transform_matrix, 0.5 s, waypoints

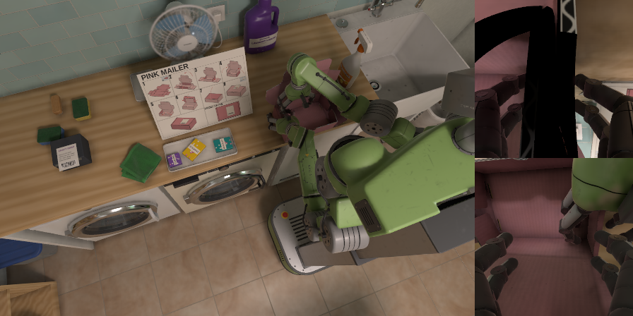R 477 87 1025, 3 -15 -99, 3 99 -15, 98, tips 19 -57 147, 18 57 147, -18 57 146, -18 -57 146. L 481 151 941, 77 -3 -64, 4 100 0, 46, tips 18 31 147, 18 -31 147, -18 -31 146, -18 31 146. Base. Camera -34 549 2021, 34 -14 -93, -34 -94 2
right matrix: -0.999 0.031 0.028 0.477 0.027 0.988 -0.153 0.087 -0.032 -0.152 -0.988 1.025; gripper: 0.098; thumb: 0.019 -0.057 0.147; index: 0.018 0.057 0.147; middle: -0.018 0.057 0.146; ring: -0.018 -0.057 0.146
left matrix: -0.641 0.040 0.766 0.481 0.023 0.999 -0.032 0.151 -0.767 -0.003 -0.642 0.941; gripper: 0.046; thumb: 0.018 0.031 0.147; index: 0.018 -0.031 0.147; middle: -0.018 -0.031 0.146; ring: -0.018 0.031 0.146
base: 0.000 0.000 0.000

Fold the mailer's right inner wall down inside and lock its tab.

right matrix: -0.998 0.024 0.054 0.466 0.033 0.986 0.165 0.020 -0.049 0.167 -0.985 1.044; gripper: 0.100; thumb: 0.019 -0.058 0.147; index: 0.018 0.058 0.146; middle: -0.018 0.058 0.146; ring: -0.018 -0.058 0.146
left matrix: -0.639 0.036 0.768 0.474 0.025 0.999 -0.026 0.149 -0.769 0.002 -0.640 0.964; gripper: 0.050; thumb: 0.018 0.033 0.146; index: 0.018 -0.033 0.147; middle: -0.018 -0.033 0.146; ring: -0.018 0.033 0.146
